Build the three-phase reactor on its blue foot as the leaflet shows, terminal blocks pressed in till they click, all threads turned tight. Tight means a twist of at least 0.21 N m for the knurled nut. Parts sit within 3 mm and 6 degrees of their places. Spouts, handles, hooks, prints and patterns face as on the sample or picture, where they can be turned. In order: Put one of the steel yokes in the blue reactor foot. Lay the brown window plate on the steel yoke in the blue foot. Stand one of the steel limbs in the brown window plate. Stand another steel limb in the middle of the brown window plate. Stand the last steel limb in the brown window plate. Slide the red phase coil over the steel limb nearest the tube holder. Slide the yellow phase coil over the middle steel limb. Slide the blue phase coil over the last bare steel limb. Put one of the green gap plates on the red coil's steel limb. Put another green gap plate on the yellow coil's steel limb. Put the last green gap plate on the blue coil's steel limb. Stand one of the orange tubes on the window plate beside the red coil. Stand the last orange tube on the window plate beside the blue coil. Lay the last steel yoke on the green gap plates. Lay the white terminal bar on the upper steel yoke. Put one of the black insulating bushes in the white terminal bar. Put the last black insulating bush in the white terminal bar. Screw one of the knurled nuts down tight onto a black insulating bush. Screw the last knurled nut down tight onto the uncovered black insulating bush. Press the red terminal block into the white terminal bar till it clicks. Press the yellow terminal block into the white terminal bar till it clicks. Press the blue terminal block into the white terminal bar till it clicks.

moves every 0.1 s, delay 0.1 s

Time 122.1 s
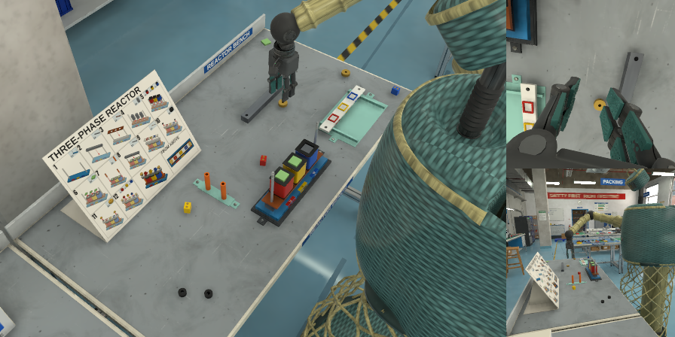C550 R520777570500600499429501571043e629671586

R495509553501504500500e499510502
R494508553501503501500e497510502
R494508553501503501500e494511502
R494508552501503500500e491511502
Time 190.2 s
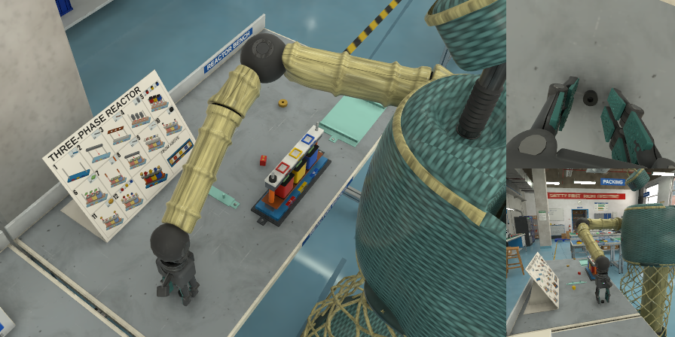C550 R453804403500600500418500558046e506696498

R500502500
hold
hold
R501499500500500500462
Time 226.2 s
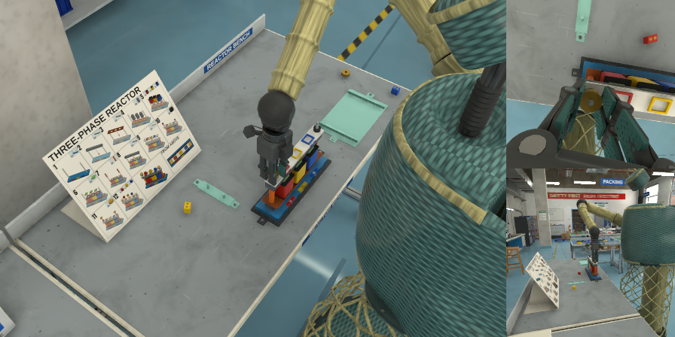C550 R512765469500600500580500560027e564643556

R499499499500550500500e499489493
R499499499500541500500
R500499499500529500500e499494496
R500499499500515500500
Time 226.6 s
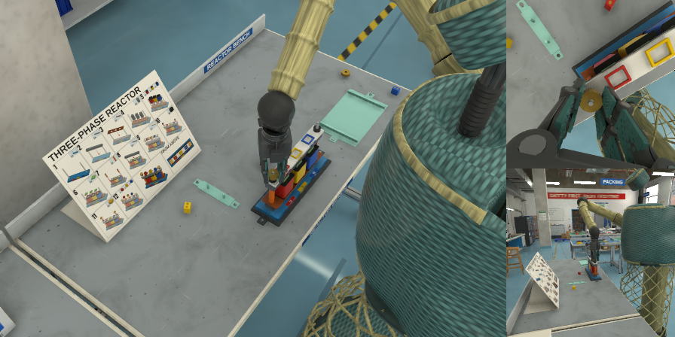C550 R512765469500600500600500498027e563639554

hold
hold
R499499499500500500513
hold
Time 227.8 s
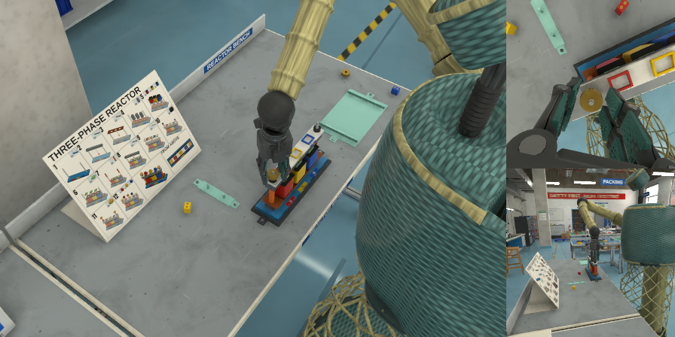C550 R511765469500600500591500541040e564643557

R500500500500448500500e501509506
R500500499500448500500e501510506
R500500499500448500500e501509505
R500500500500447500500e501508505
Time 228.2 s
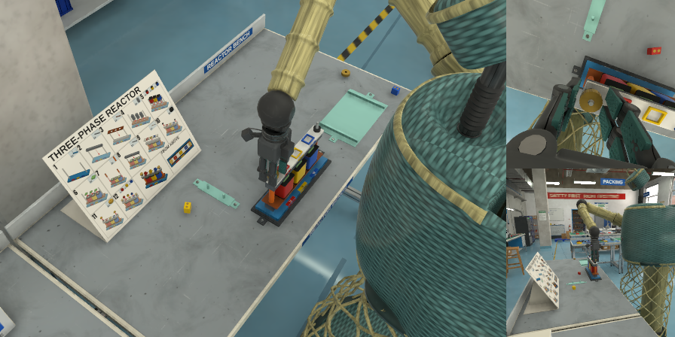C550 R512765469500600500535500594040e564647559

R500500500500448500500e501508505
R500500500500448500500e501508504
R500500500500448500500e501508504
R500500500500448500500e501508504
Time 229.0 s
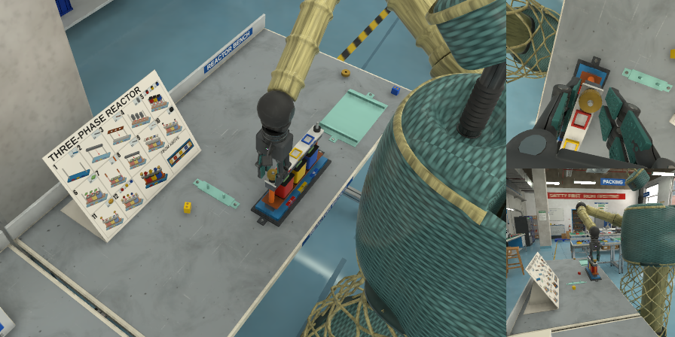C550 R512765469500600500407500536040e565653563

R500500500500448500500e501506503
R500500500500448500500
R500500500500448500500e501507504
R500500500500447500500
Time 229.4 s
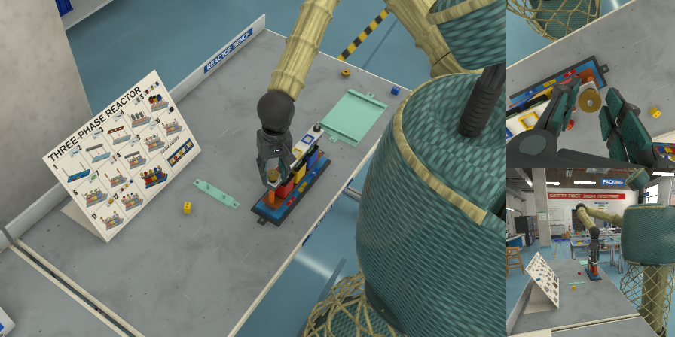C550 R512765469500600500409500459040e565656564

R500500499500448500500e501507504
R500500499500448500500
R500500500500448500500e502506504
R500500500500448500500e502508505
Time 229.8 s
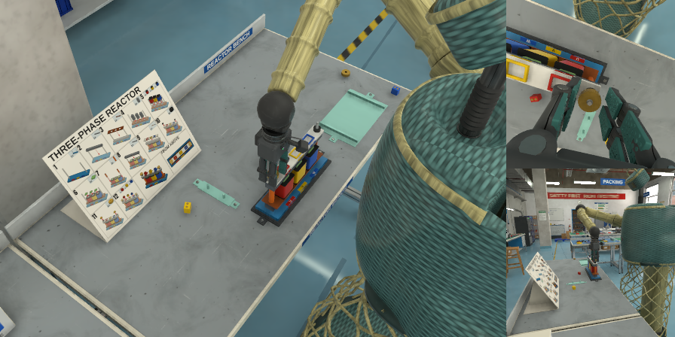C550 R512765469500600500465500406040e566658565

R500500500499448500500
R500500500500448500500e501504502
R500500499500451500500
R500500499500460500500e500504501
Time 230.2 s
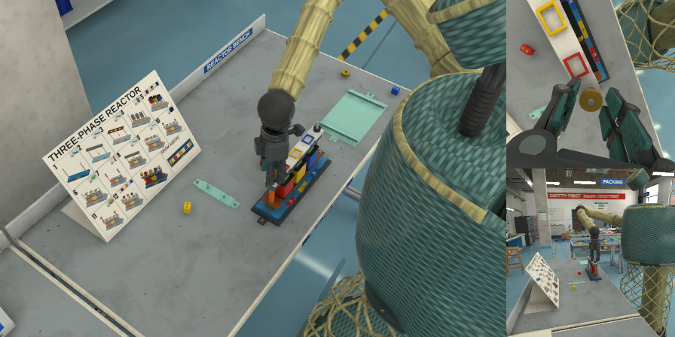C550 R512765469500600500540500408040e566660566

R500499500500471500500
R500500500500485500500
R500500500500495500500
hold
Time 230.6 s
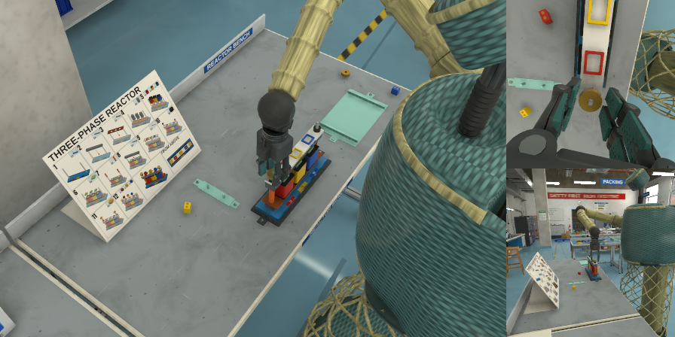C550 R512765469500600500570500429040e566660566

R500500499500501500476
hold
R500500500500500500500
hold
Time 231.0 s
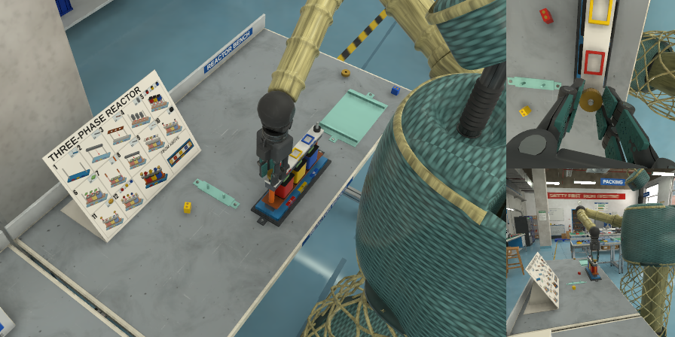C550 R512765469500600500570500428028e566660566

R500499499500504500500
R500499499500518500500e500501500
R500500499500533500500
R500499499500544500500e499498499
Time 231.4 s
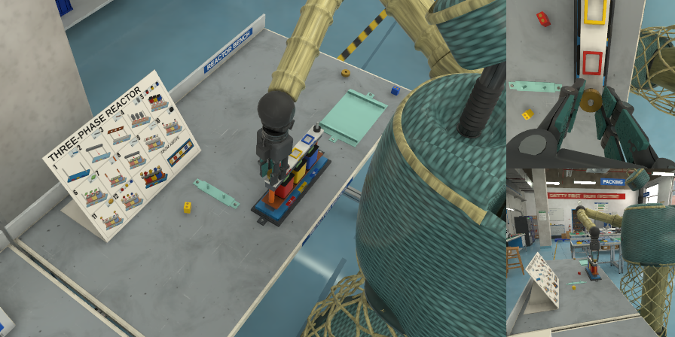C550 R512765469500600500556500417027e566660566

R500499499500550500500
R500499499500552500500e499496498
R500499499500552500500e500497498
R500499499500552500500e499496497
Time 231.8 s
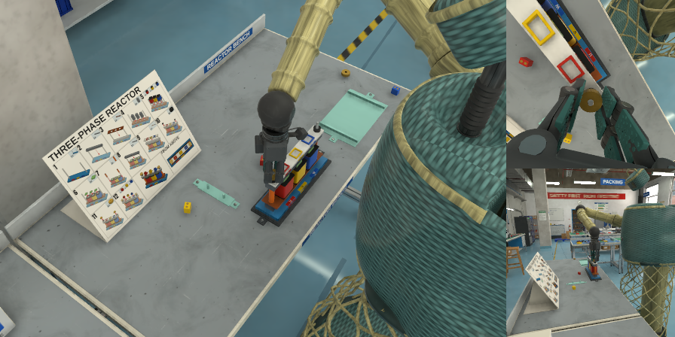C550 R512765469500600500485500401027e566658565

R500499499500552500500e499495497
R500499499500552500500e499495497
R500499499500552500500e499494497
R500499499500553500500e499494497
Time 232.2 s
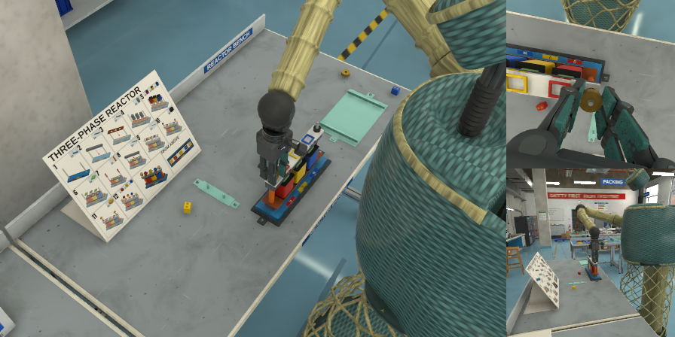C550 R512765469500600500420500440027e566656564

R500499499500553500500e499494497
R500499499500552500500e499494497
R499499499500552500500e499494496
R499499499500552500500e499493496
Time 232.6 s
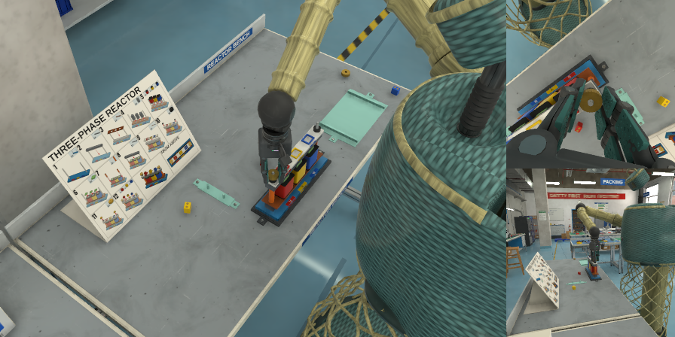C550 R512765469500600500401500514027e565654563

R499499499500552500500e499493496
R499499499500552500500e499493496
R499499499500553500500e499493496
R499499499500553500500e498493496
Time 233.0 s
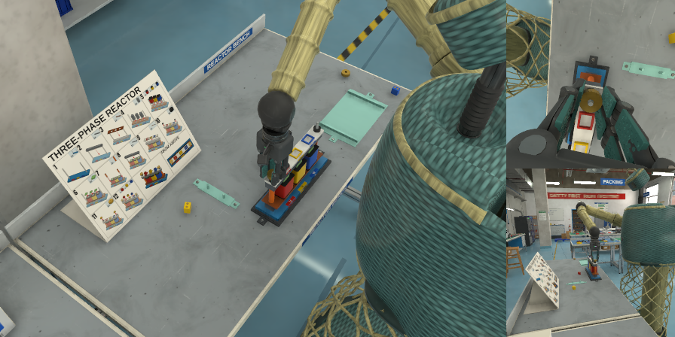C550 R512765469500600500440500580027e565651561

R499499499500552500500
R499499499500552500500e499492495
R499499499500553500500e500494497
R499499499500553500500
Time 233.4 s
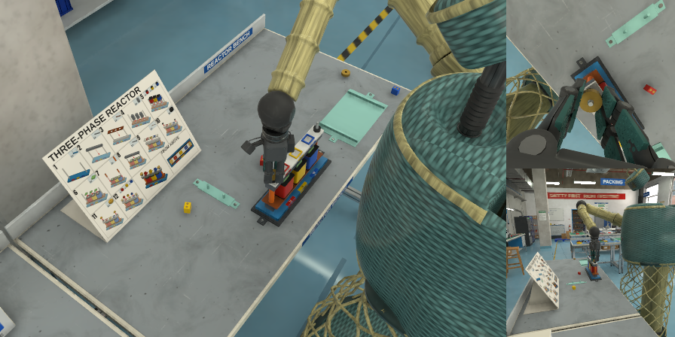C550 R512765469500600500514500599027e564647559

R499499499500552500500e498490494
R499499499500552500500e500493496
R499499499500552500500e499492495
R499499499500552500500e498490493
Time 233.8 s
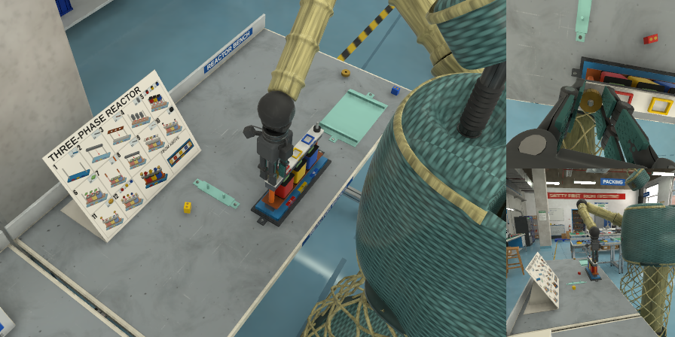C550 R512765469500600500580500560027e564644557

R499499499500549500500e499489494
R499499499500540500500
R499499499500529500500e499494496
R499499499500515500500
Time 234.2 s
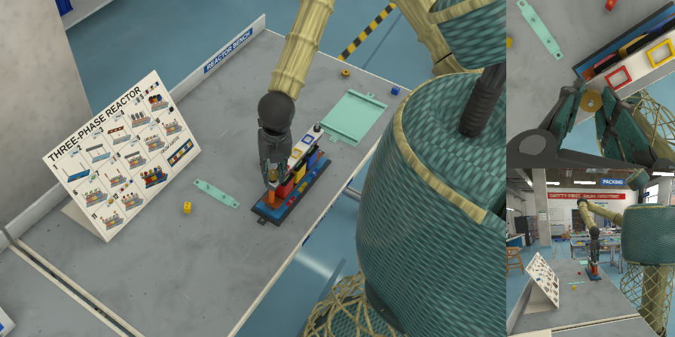C550 R512765469500600500600500499027e563640554

hold
hold
R499499499500500500513
hold
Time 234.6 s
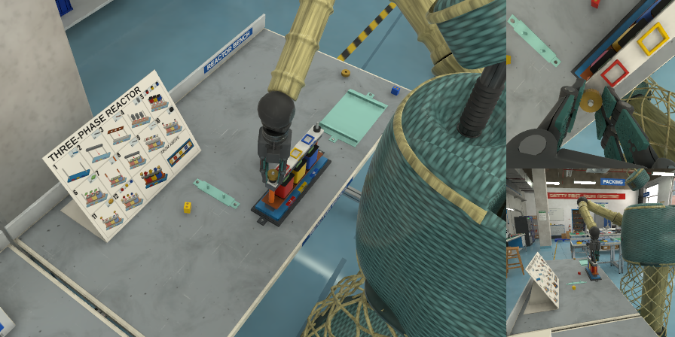C550 R512765469500600500599500490027e563640554

hold
hold
R501500500500496500500
R501500500500482500500e501505503
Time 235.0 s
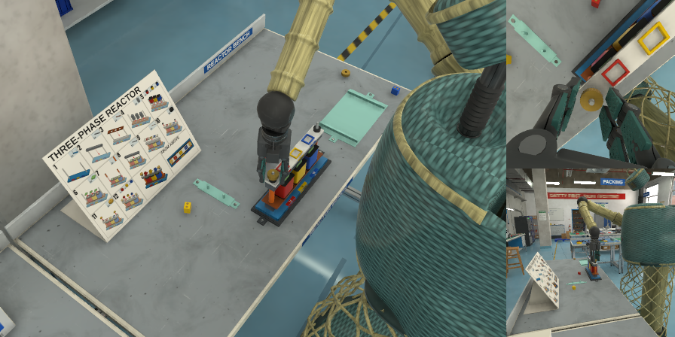C550 R511765469500600500600500491040e563640554

R500500500500467500500
R500500500500456500500e502510507
R500500500500450500500
R500500500500448500500e501511507
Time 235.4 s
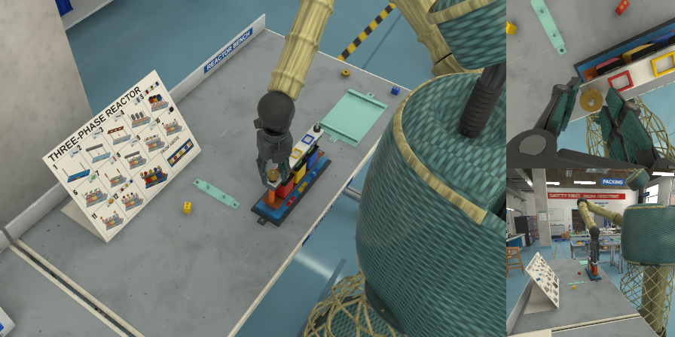C550 R512765469500600500591500542040e564643557

R500500500500448500500e501511507
R500500500500448500500e501510505
R500500500500448500500e501509504
R500500499500448500500e501509505
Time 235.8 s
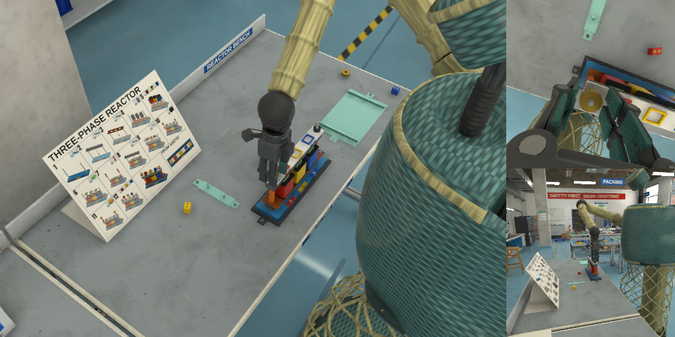C550 R512765469500600500535500594040e564647559

R500500499500448500500e501508505
R500500500500448500500e501508504
R500500500500448500500e501507504
R500500500500447500500e501507504
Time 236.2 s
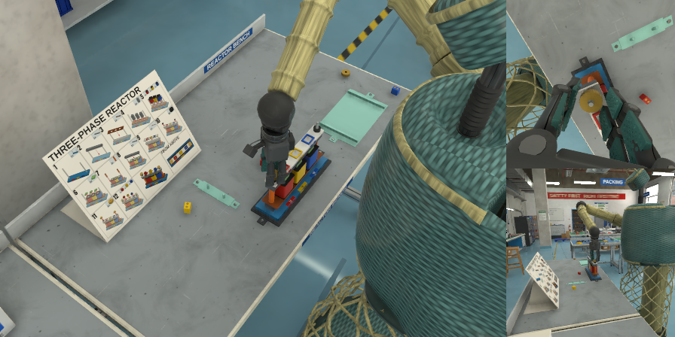C550 R512765469500600500459500591040e565651561

R500500499500448500500e500507503
R500500499500448500500e500507503
R500500500500448500500e501506503
R500500500500448500500e501506503
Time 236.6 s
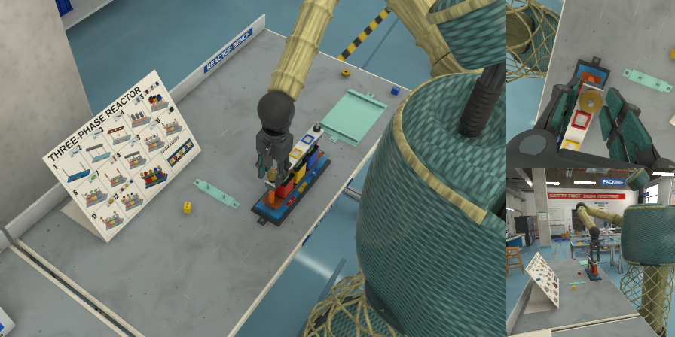C550 R512765469500600500406500535040e565654563

R500500500500448500500e501506503
R500500500500448500500e501506504
R500500500500448500500e501507504
R500500499500448500500
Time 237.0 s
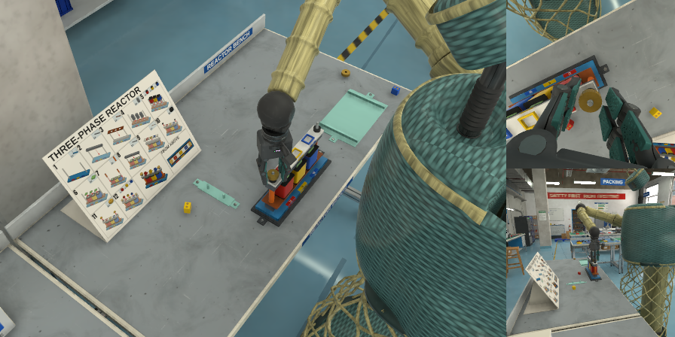C550 R512765469500600500409500459040e566657564

R500500499500448500500e501504503
R500499499500447500500e501506503
R500500500500448500500
R500500500500448500500e501505503
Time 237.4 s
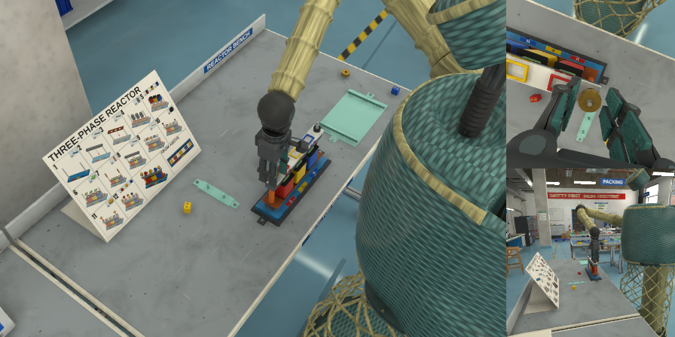C550 R512765469500600500465500406040e566658565

R500500499500448500500
R500500500500448500500e501506503
R500500500500450500500
R500500500500460500500e501505502
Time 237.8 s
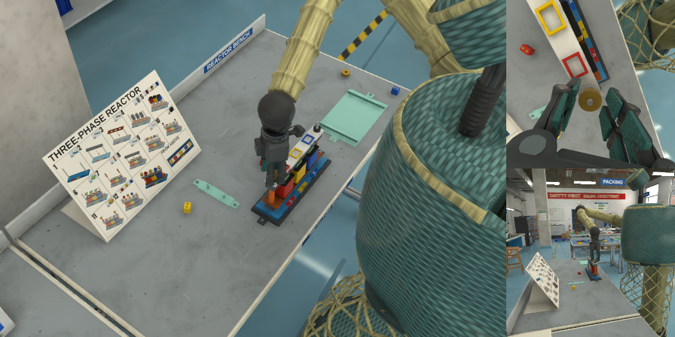C550 R512765469500600500540500408040e566660566

R499500500500471500500
R500500500500485500500
hold
hold
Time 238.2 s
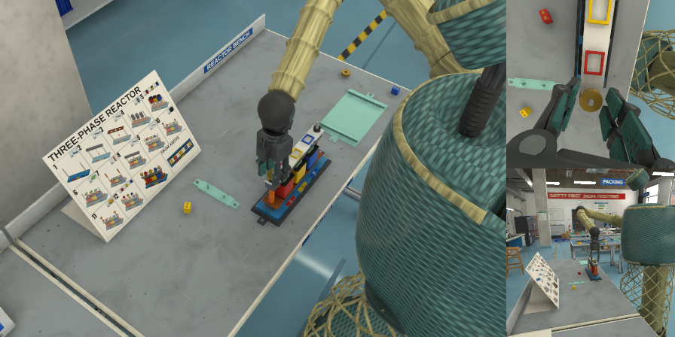C550 R512765469500600500570500428040e566661566

R499500499500500500476
hold
hold
hold
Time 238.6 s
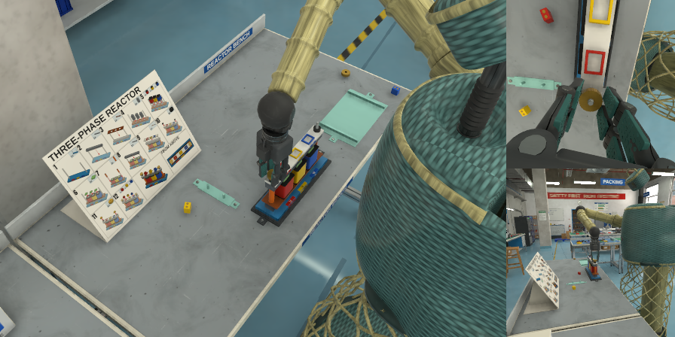C550 R511765469499600500570501429029e566661566

hold
R501500500500511500500
R501500500500527500500e501500501
R501500500500540500500
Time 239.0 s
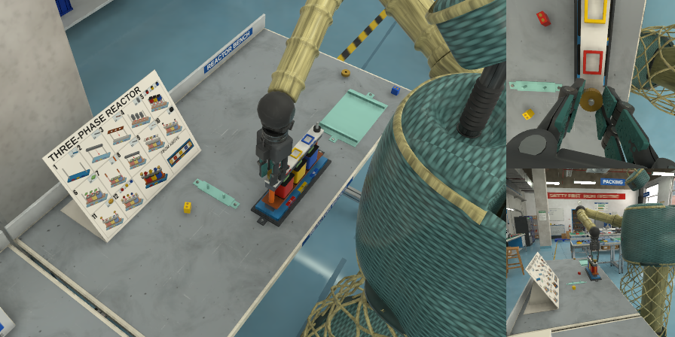C550 R511765469499600500556501417028e566660566

R501500499500548500500e500497500
R501500499500551500500
R501500499500552500500e499497498
R501500499500553500500
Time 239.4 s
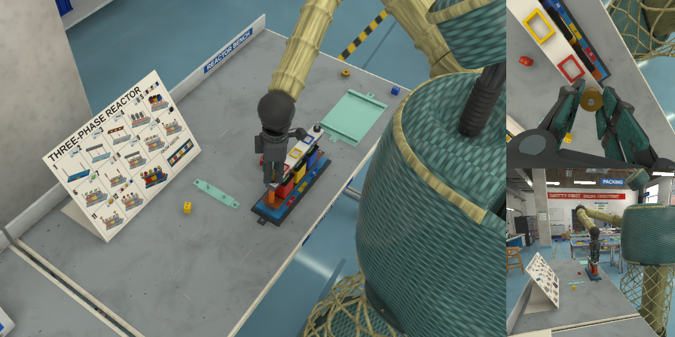C550 R511765469499600500486500401028e566659565

R501500499499552500500e500497498
R501500498499552500500e500497499
R500500498499552500500e499497498
R500500498499552500500e499496497
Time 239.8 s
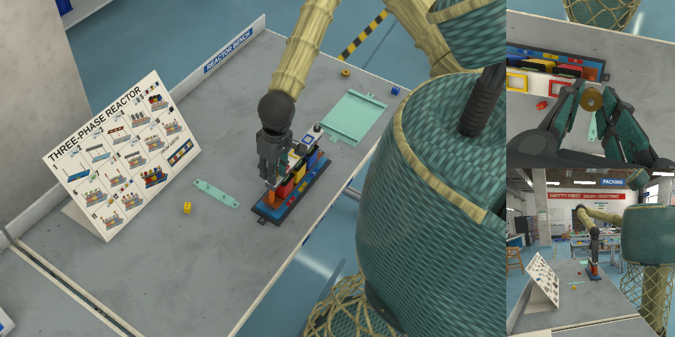C550 R512765470500600500420500439028e565656564

R500500498499552500500e500496498
R500500498500552500500e500495499
R500500498500552500500e499496498
R499499498499552500500
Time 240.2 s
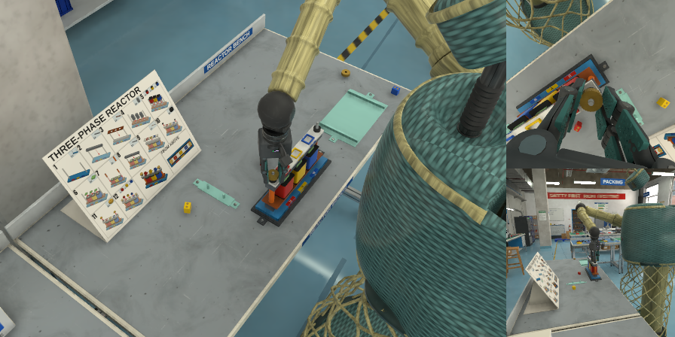C550 R512765470500600500401500513028e565654563

R499499498499550500500e499495496
R499499498500547500500e499496498
R499499498500539500500
R498499498500530501500e499497498
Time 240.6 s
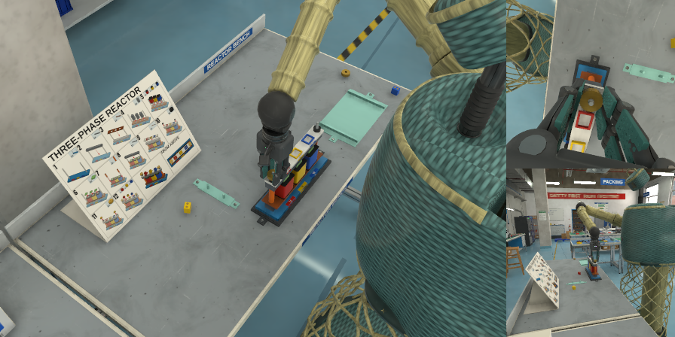C550 R512765469500600500430500572028e565652562

R498499499500525501500
R498499499500522501500
R498499499500521500500e500497499
R498499499500521500500
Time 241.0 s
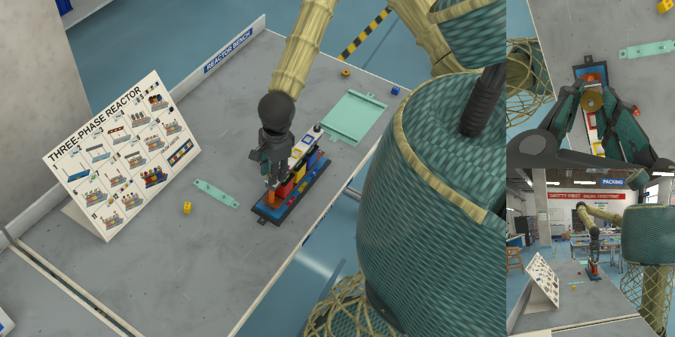C550 R512765469500600500459500591028e565651561

R498499499500521501500
R498499499500521501500e500498499
R498499499500520501500
R498499499500520501500
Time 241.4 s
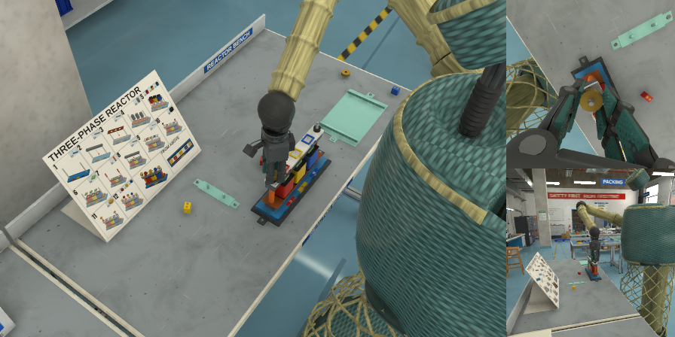C550 R512765469500600500487500599028e564649560

R498499499500516501500
R498499500500510500500e501500501
R499499500500508500500
R499499500500508500500
